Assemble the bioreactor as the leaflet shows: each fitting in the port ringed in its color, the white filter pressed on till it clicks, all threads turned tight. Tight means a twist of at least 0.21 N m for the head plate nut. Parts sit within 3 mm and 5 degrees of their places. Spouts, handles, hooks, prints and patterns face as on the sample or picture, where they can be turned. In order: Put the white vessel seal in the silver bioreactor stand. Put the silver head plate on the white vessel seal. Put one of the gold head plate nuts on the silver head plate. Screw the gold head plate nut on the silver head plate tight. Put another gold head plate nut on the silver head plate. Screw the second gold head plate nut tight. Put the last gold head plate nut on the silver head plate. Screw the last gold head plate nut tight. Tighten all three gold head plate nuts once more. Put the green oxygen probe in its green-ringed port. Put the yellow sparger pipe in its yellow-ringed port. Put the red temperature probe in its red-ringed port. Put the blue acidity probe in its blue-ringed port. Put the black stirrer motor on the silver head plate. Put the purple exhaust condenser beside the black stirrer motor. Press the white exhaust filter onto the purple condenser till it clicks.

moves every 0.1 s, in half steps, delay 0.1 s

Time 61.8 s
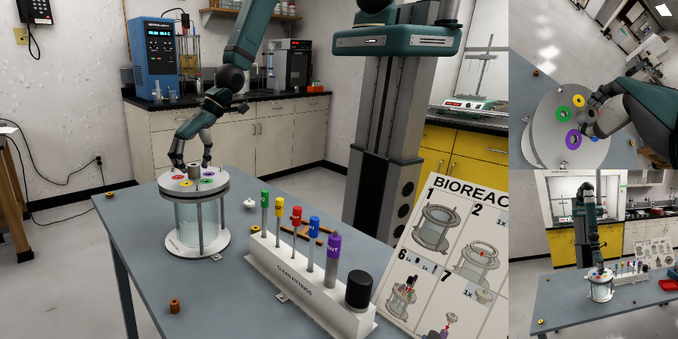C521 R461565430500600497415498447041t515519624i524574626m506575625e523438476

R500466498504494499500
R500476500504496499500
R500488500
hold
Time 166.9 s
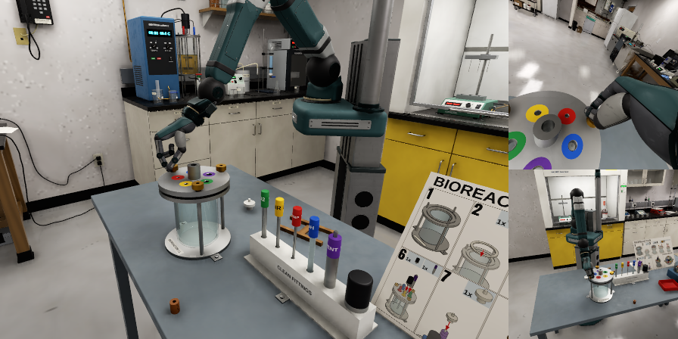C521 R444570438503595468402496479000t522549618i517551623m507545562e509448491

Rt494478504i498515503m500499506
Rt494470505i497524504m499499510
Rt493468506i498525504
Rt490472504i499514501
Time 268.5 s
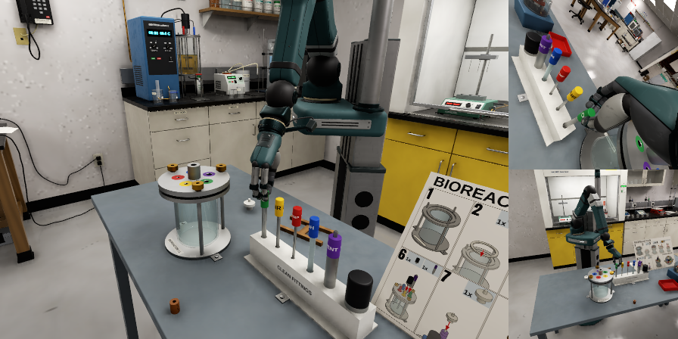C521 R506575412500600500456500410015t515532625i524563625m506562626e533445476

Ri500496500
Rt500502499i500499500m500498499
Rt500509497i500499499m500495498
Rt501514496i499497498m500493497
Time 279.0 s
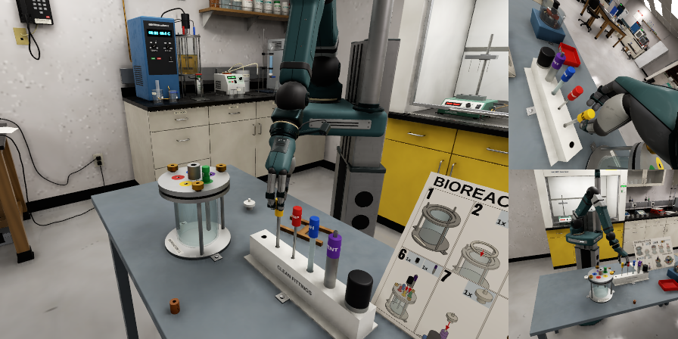C521 R514575402500600500465500406029t515525625i524569625m507569626e537447472

Rt500505500i500493500m500494500
Rt500505500i500493500m500494500
Rt500505500i500493500m500494500
Rt500500499i500493499m500499499
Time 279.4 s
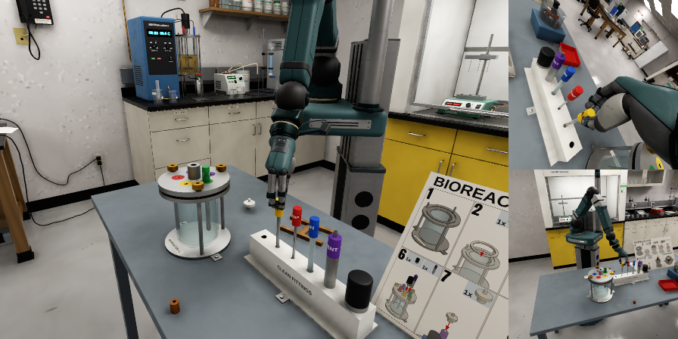C521 R514575402500600500465500406014t515532625i524562626m507562626e537447472

Rt500503499i500497499m500497499
Rt500510497i499497499m499495498
Rt501517495i498495498m499493497
Rt501515496
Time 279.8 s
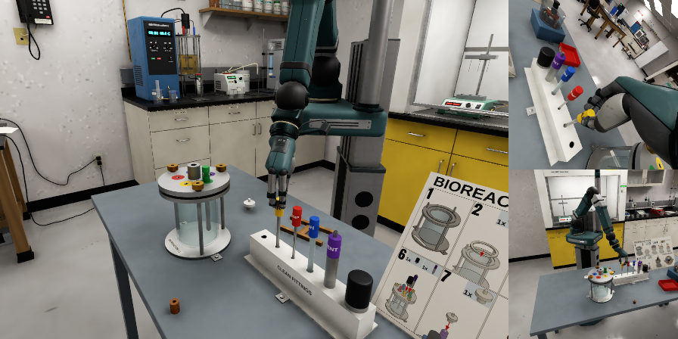C521 R514575402500600500465500406012t515532625i524558626m507560626e537447472

hold
hold
R500482500
R500460500
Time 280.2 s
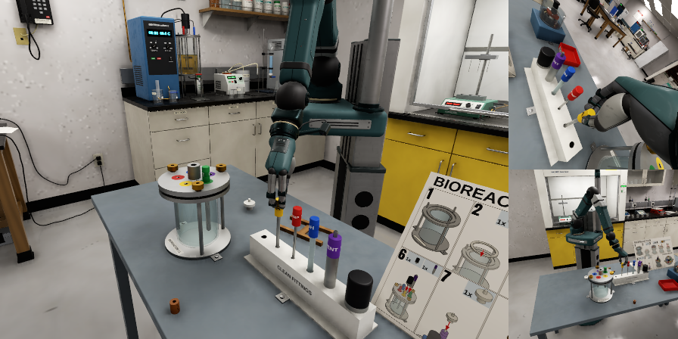C521 R514575402500600500465500406011t515534625i524558626m506560626e537446473

R500438502
R500424502
R492414503500502500500
R479410507500506500500
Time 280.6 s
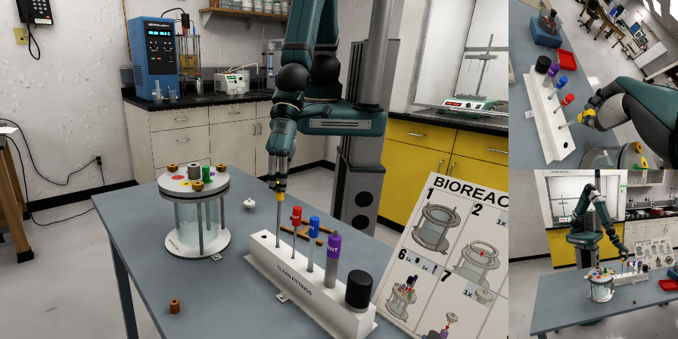C521 R514563402500600500465500406011t515534625i524558626m506560626e540440480

R461414513500510500500
R444422517500512500500t501514496i499493498m500492497
R432430521500514500500t501516495
R424436524500516500500t501518494i499492497m500491496
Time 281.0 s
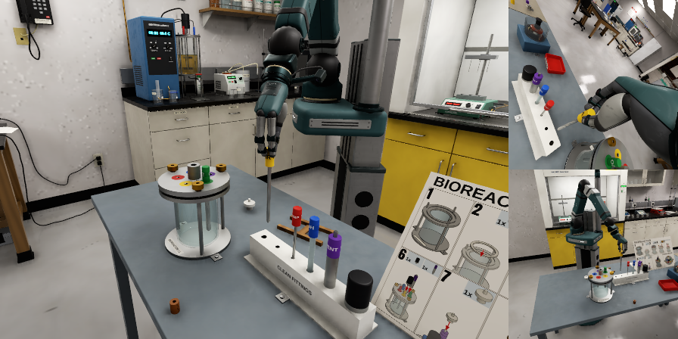C521 R505543405500600499457499410010t515534625i524558626m506560626e542433494

R421440528500518500500
R419442528500518500500t501517494
R417444529500518502500
R417444527498516502500
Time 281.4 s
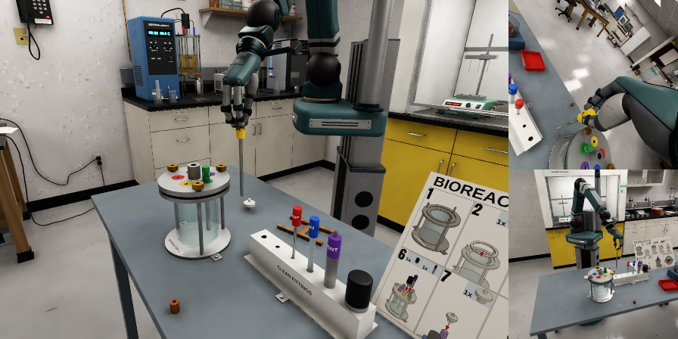C521 R490531409500600499447499415010t515534625i525558625m507560626e541431499

R417444527498516502500
R415448529500516502500
R411458531500518500500
R413476531500518500500
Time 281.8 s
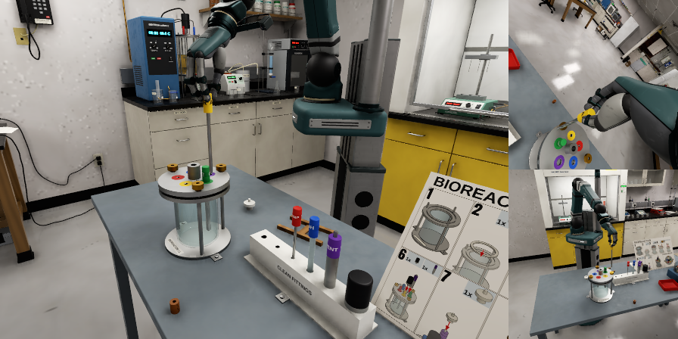C521 R472519415499600499437498423010t515534625i525558625m507560626e539430503

R436514522500512502500
R463548513
R485552506500502502500
R495540505
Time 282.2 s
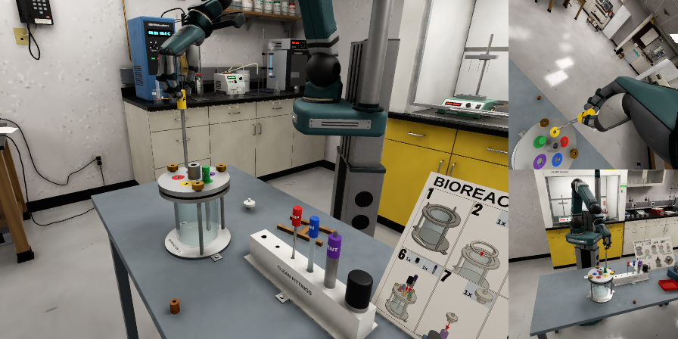C521 R459521419499600499430498429010t515534625i525558625m507560626e533432501

R501522504
R500506502
hold
hold
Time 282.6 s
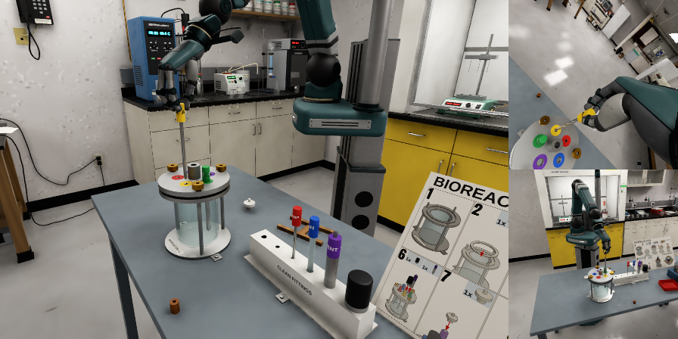C521 R458527420498600499430498429010t515534625i525558625m507560626e532433499

hold
R500506502
R500512502
R500514502
R500514502
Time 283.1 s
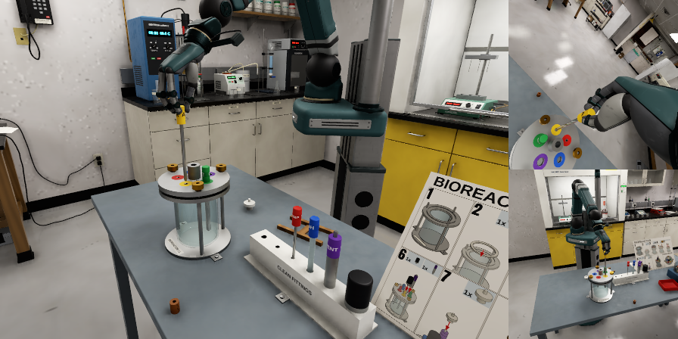C521 R458528420498600499430498429010t515534625i525558625m507560626e531434499

R500512502
R500512500
R500512500
R500510500
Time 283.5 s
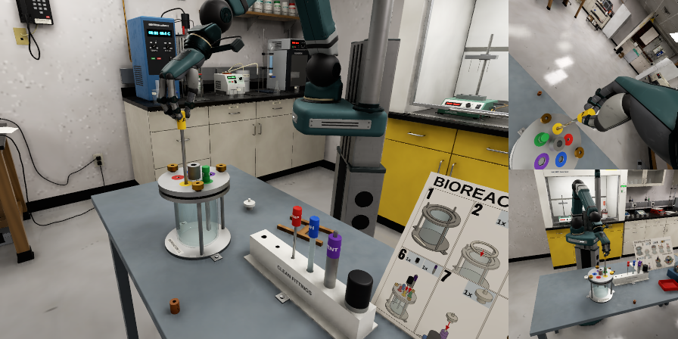C521 R458531420498600499430498429010t515534625i525558625m507560626e530434498

hold
hold
R500506500
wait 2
R500524500t502519493i498492497m499489495
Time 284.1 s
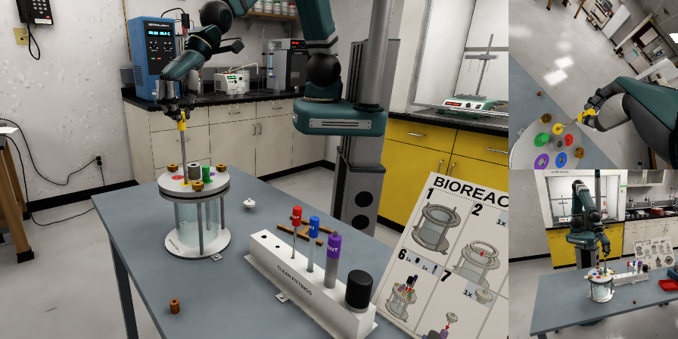C521 R458532420498600498430497429010t515534625i525557625m507560626e530434498

R502542500
R502554498502498500500
R502558498
R502560500502498500500
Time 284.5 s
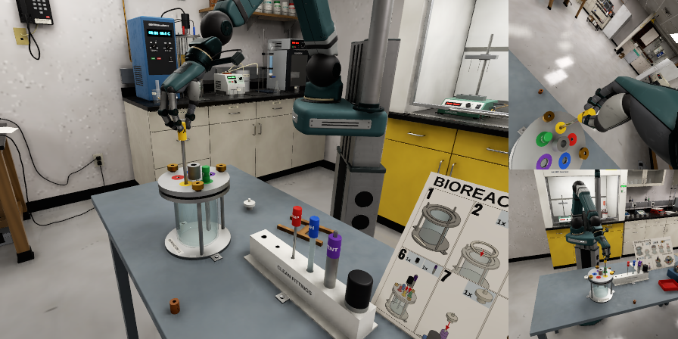C521 R458539420498600499430497428009t515534624i525557625m506560625e528436495

R502564500
R502568500
R502568500
R502570502
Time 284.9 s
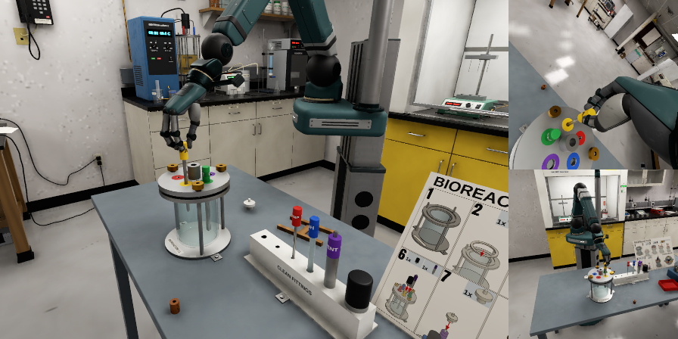C521 R458552419498600499431498428009t515534624i525557625m506560625e523441490

R500568502
R500560502
R500548502
R502538502
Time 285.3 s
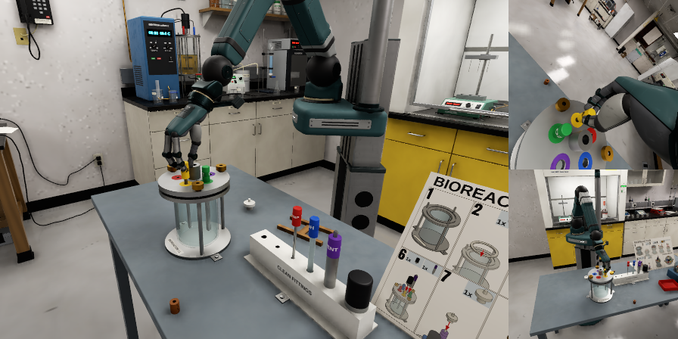C521 R458562419498600499431498428009t515534624i525557625m506560625e519445486

R502532500
R500522500
hold
hold
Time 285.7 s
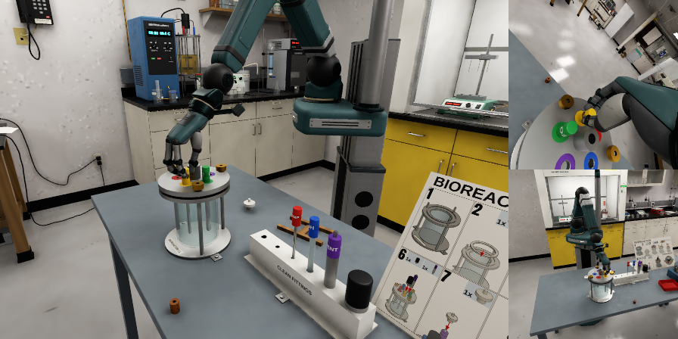C521 R459566419497600499431497428009t516534624i524557625m506559625e517447484

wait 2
R500510502t501510497i499496499m500495498
R500506502t500499500i500499500m500499500
Rt500498500i500502500m500502500
Rt500496500i500504500m500504500
Rt500495500i500508500m500506500
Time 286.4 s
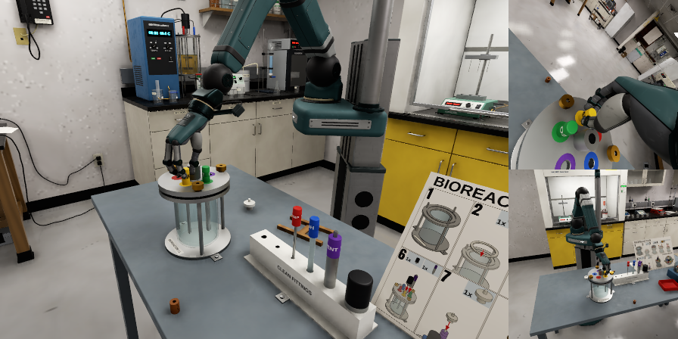C521 R459566419498600499431498428013t516531625i525559625m506561625e517447484

Rt500495500i500509500m500506500
Rt500498500i499506500m500503500
Ri499502500
R500496500t500497500i499503500m500503500
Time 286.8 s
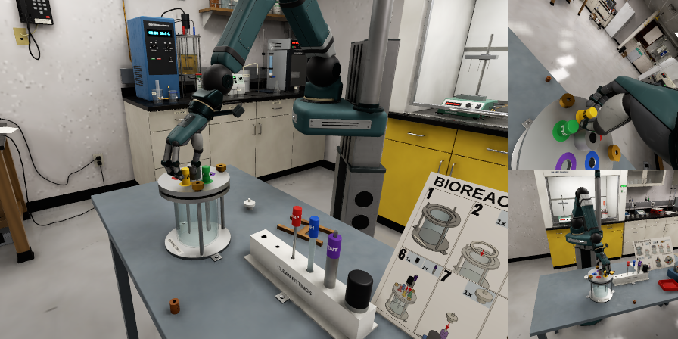C521 R459566420498600499431498428025t515527625i524567625m506567625e517447484

R500482500
R504464498
R523450491500496500500
R546446482500490500500
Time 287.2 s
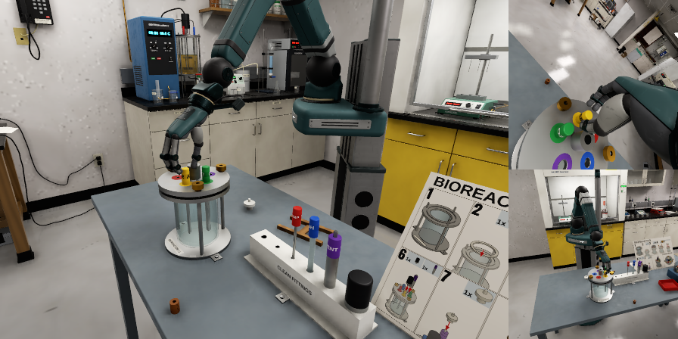C521 R459561419498600499431498428030t515524625i524570625m507570625e519445486

R569460469500486500500
R584482463500484498500
R587498459500482498500
R589506458500480498500
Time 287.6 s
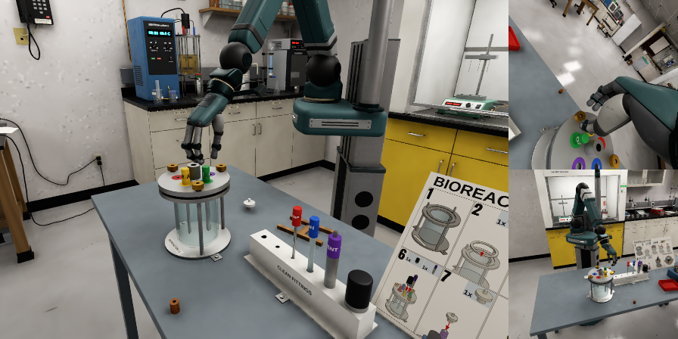C521 R475554413498600499439498421031t515524625i524570625m507570625e527440488

R591510458500480498500
R593512458500480498500
R593512458500480498500
R593512458500480498500
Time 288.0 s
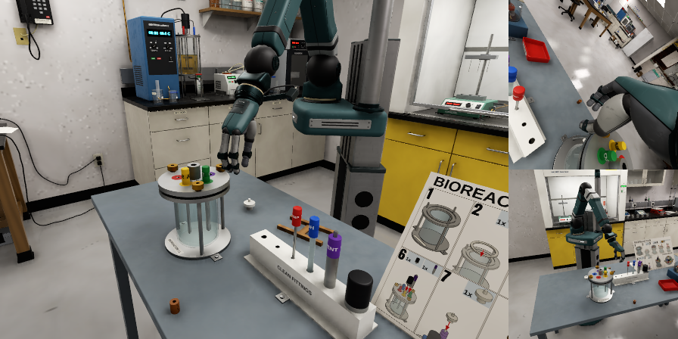C521 R494556404499600499452499412031t515524625i524570625m507570625e533439484

R594512460500480498500
R594514460500480498500
R586520463500482498500
R574528466500484500500
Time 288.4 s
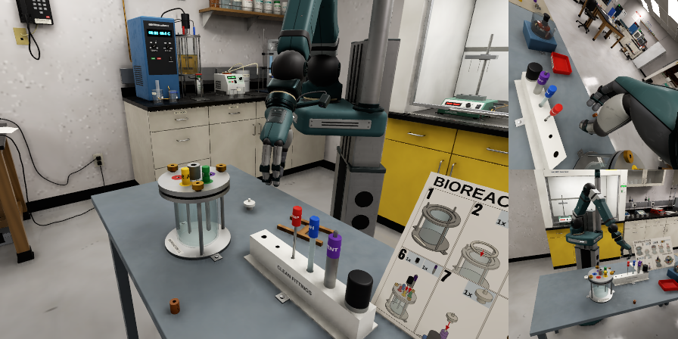C521 R513559395500600499466499406031t515524625i524570625m507570625e539440480

R550532478500490500500
R525530491500496500500
R510518497
R504506499500500500500
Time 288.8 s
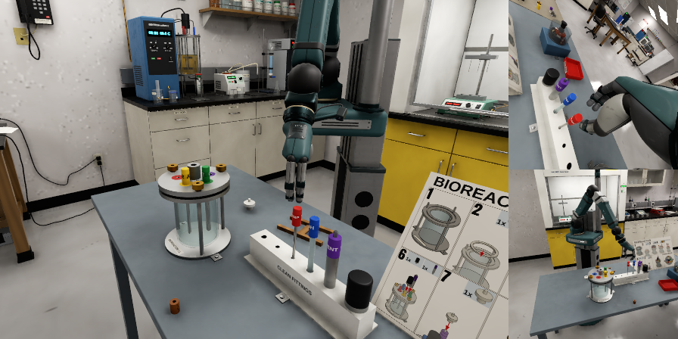C521 R522566392500600500472500404031t515524625i524570625m507570625e542444473

hold
hold
hold
R502512500500500500500
R502524500
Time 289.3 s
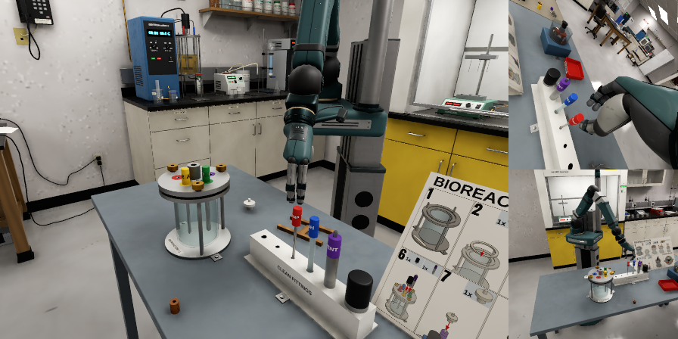C521 R522566391500600500472500404031t515524625i524570625m507570625e542444473

R502532500
R502534500
R500530500
R500522500
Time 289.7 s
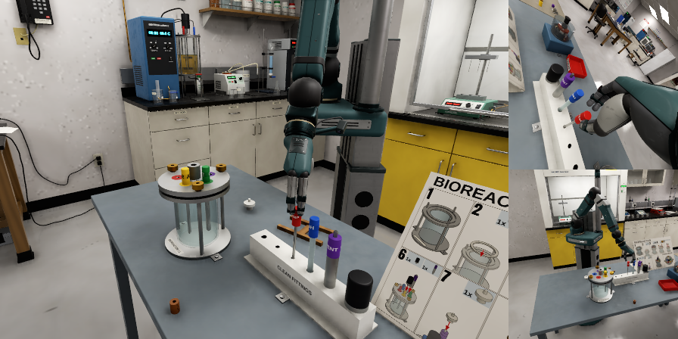C521 R523573391500600500472500404031t515524625i524570625m507570625e541448469

R500512500
hold
hold
hold
Rt500506500i500495500m500495500
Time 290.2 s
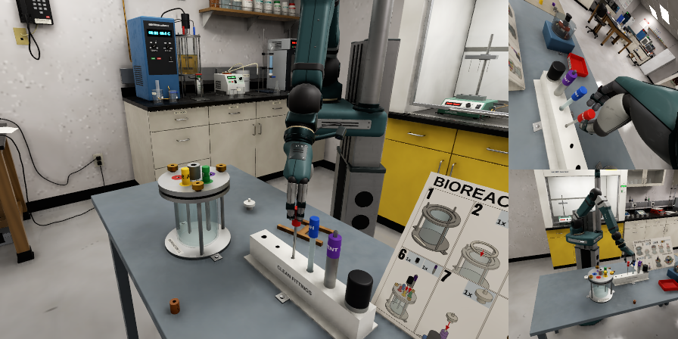C521 R523576391500600500472500404031t515524625i524570625m507570625e540450467

hold
Rt500506500i500495500m500495500
Rt500505500i500495500m500495500
Rt500504500i500495500m500495500
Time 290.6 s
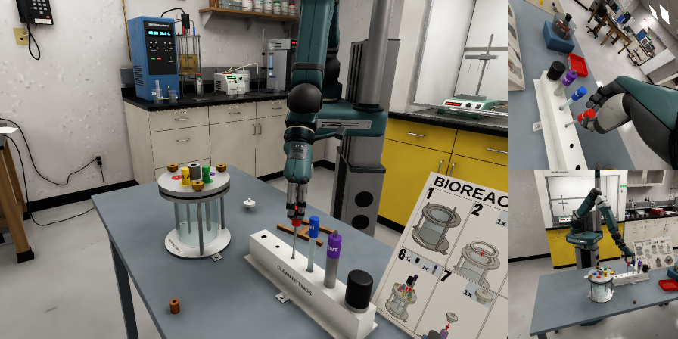C521 R523576391500600500472500404019t516530625i524565625m506565625e540450467

Rt500505500i500495500m500495500
Rt499500500i500495500m500497500
Rt500502500i500499500m500499500
Rt500508498i500498499m500497499
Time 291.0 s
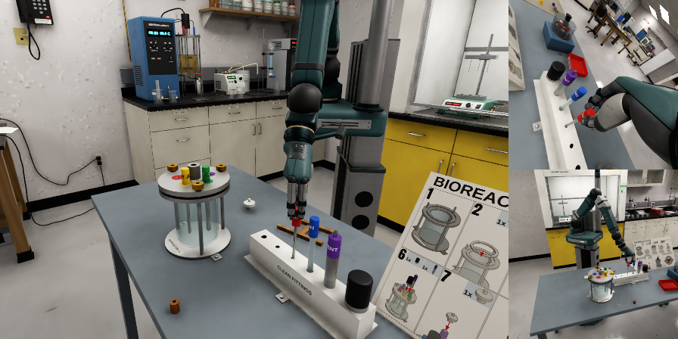C521 R523575391500600500472500404014t515531625i524559626m507561626e540450467

Rt501515495i499496498m500495497
Rt501517494i499493497m499492496
hold
Rt501515495i498492498m499491497
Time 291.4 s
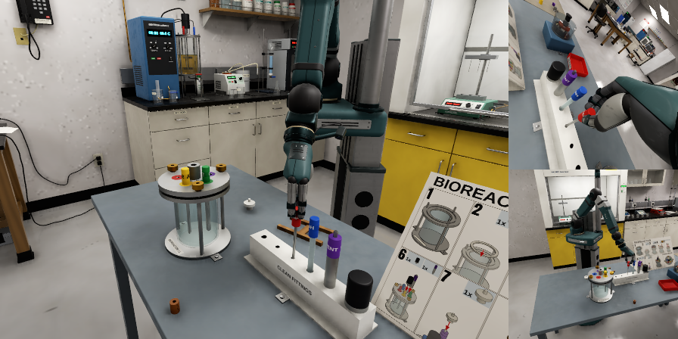C521 R523576391500600500472500404010t516535624i524559625m506561625e540450467

hold
hold
Rt501513496i499494498m500492497
Rt501511497i499495498m500493497
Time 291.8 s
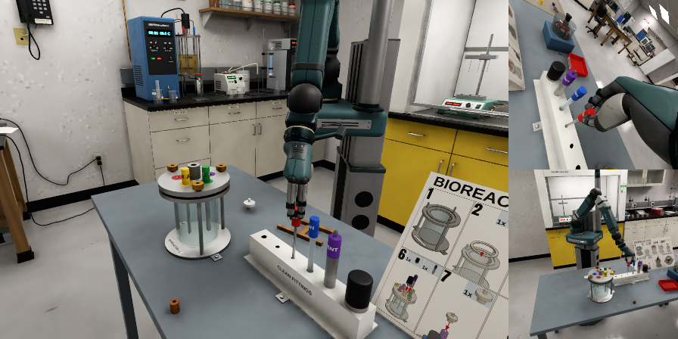C521 R523576391500600500472500404010t516535624i523559625m506561626e540450467

R500488502
R500470502
R500448500m500494497
R500430500
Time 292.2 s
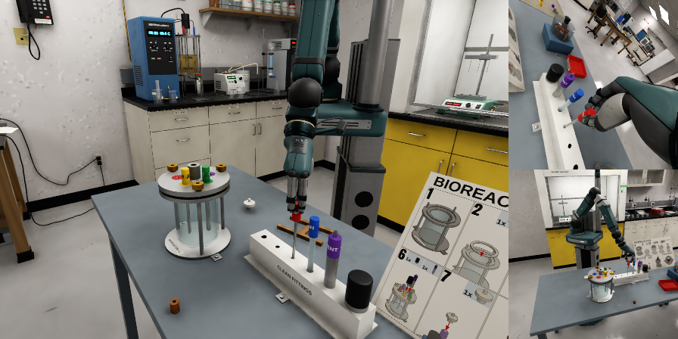C521 R523571391500600500472500404011t516534625i523559625m506560625e541448469

R498416502
R493406505
R483404510500504500500
R470406516500508500500
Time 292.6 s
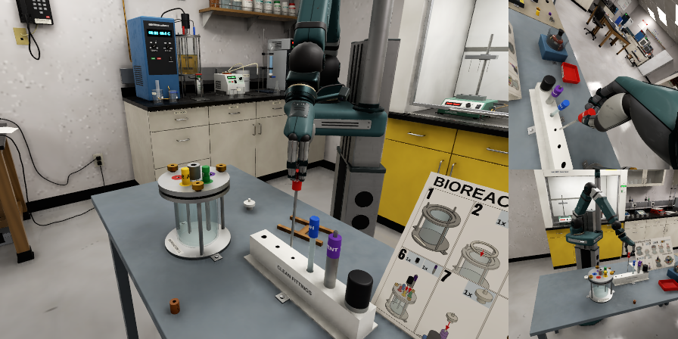C521 R521550392500600499471499404011t516534625i523559625m506560625e544437483

R457412524500510500500
R443420529500514500500
R432430535500516500500t500512496
R424442540500518500500t501514495i499494498m500493497
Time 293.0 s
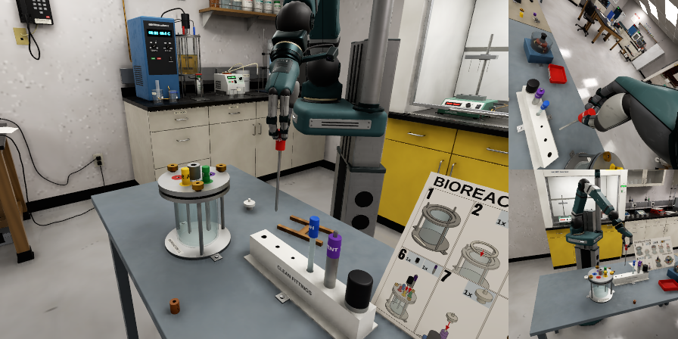C521 R509532398500600499461499408011t515534625i523559625m506560625e545432496

R419450543500518500500t501515495m500492497
R413458545500520500500t501516495i499493498
R409464548500520500500
R409468548500520502500
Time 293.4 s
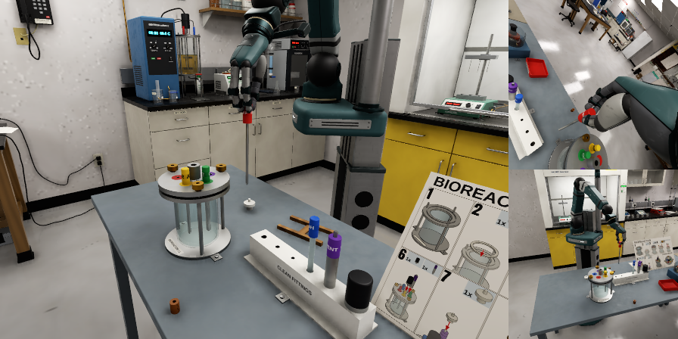C521 R494523406500600499450499414010t515535624i524559625m506561625e544430501

R407470548500520502500
R408472550500520500500
R408472550500520500500
R408474552500520502500
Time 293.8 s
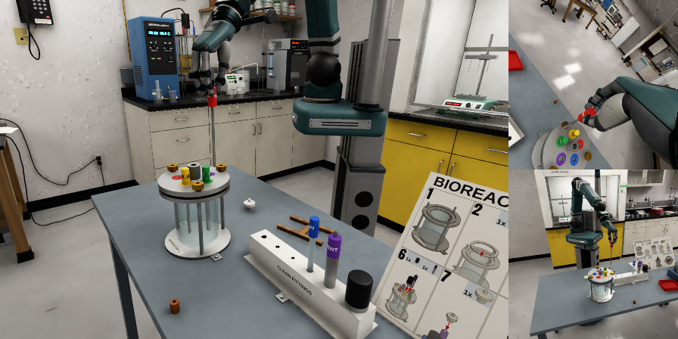C521 R475517416500600499437499423010t515535624i524559625m506561626e542429505

R406482552500520502500
R406498552500520500500
R423522542500516500500
R451550528500510502500
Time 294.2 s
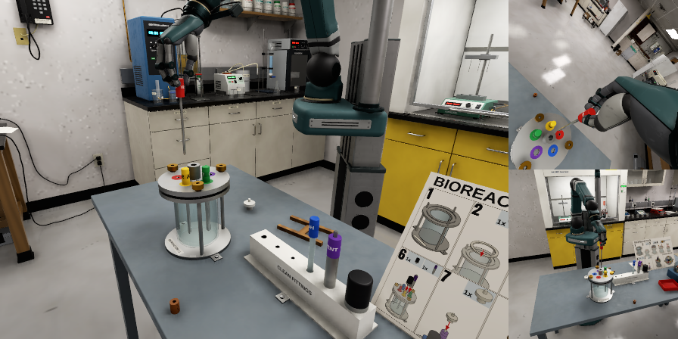C521 R456515427499600499426499433010t515535624i524559625m506561626e537430505

R476560515
R491552507
R496532502
R500514502
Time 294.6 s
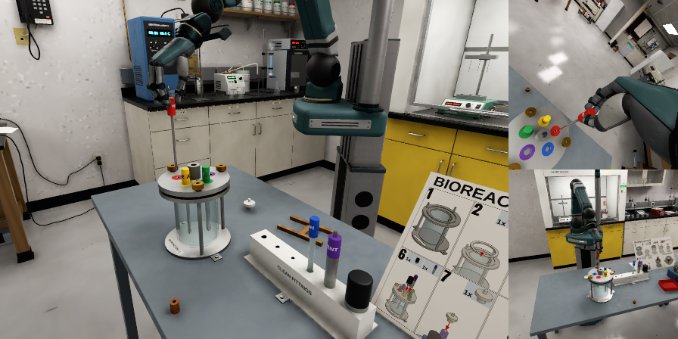C521 R451526429499600499424498435010t515535624i524559625m506561626e531433502

hold
hold
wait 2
R504504498
R507508495
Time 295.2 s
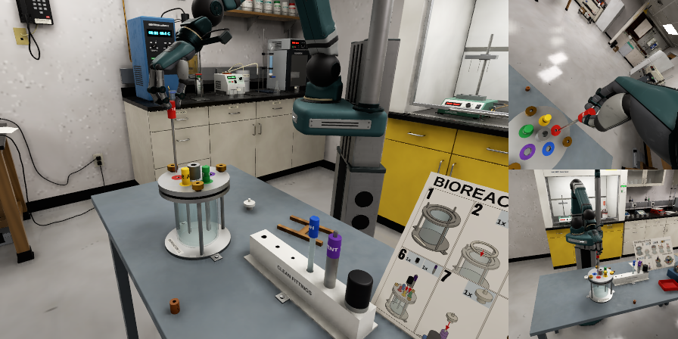C521 R451527429498600499424498435010t515535624i524559625m506561626e530433502

R505506495
R504502498500500500500
R502500500
hold
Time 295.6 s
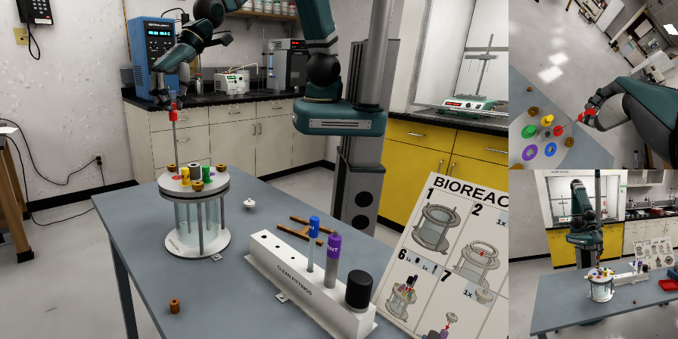C521 R452528429499600499424498435010t515535624i524559625m506561626e530433501

hold
R500506500t501515495m500491496
R500512500
R500514500
R500514502
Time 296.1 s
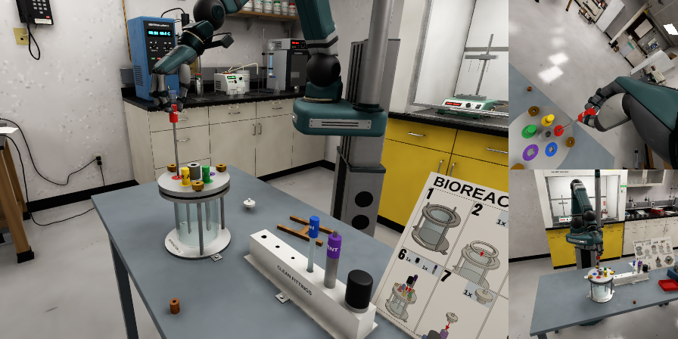C521 R452529428499600499424498435010t516535624i524559625m507561626e530433501

R500514502
R500514500
R500512500
hold
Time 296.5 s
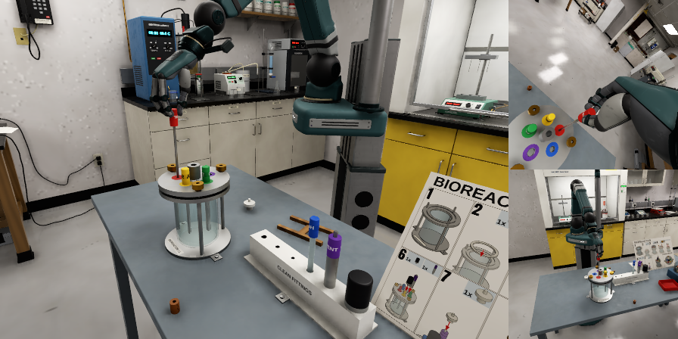C521 R452532429498600498424498435010t516535624i524559625m507561625e529434500

hold
hold
R500524502t501517494i498492497m499490496
R501542504500502498500
R499552504498504498500
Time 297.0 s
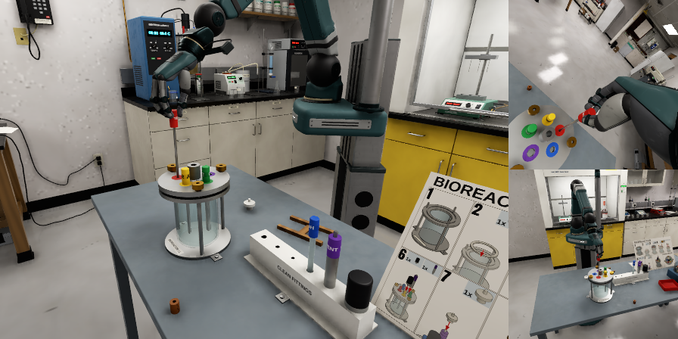C521 R452534429498600498424498435010t515535624i524559625m506561625e528435499

R499556504498504498500
R501562504500504498500
R501564504
R500566502500502498500
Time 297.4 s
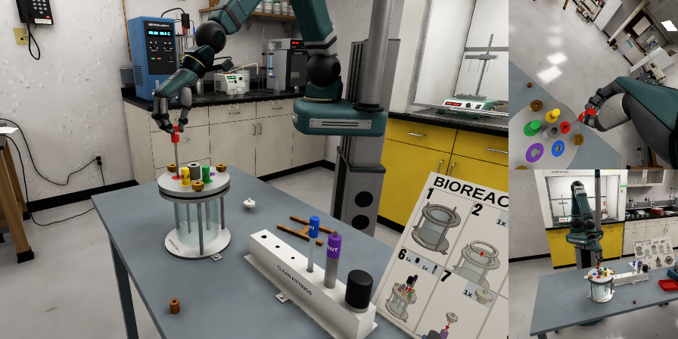C521 R452543429499600497422497437010t515535624i523559625m506560625e525437497

R500568502
R500570502
R500568500
R500558500
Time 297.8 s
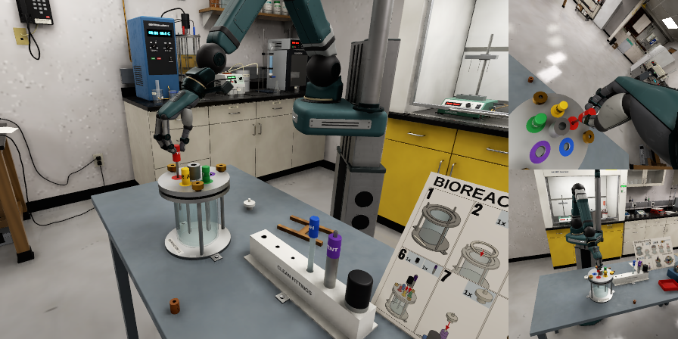C521 R452556429500600497422497438010t515535624i523559625m506560625e519441492

R502548502
R502540502
R500532502
R500522500
